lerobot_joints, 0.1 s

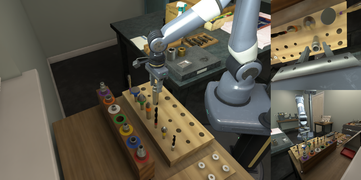R joints -12 21 101 0 58 -23, 426 80 941, 1 1 -100, 58 -81 0, 47. Torso joints 460. Base. Camera 387 722 1506, 15 -73 -67, -99 -15 -6
{"j1.pos": -12.2, "j2.pos": 20.6, "j3.pos": 100.9, "j4.pos": 0.2, "j5.pos": 57.5, "j6.pos": -23.5, "grip.pos": 43, "t1.pos": 459.6, "forward.pos": 0.0, "left.pos": 0.0, "turn_left.pos": 0.0}

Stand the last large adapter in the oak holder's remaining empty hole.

{"j1.pos": -12.2, "j2.pos": 21.0, "j3.pos": 101.2, "j4.pos": 0.2, "j5.pos": 57.0, "j6.pos": -23.5, "grip.pos": 43, "t1.pos": 459.5, "forward.pos": 0.1, "left.pos": 0.2, "turn_left.pos": 0.0}
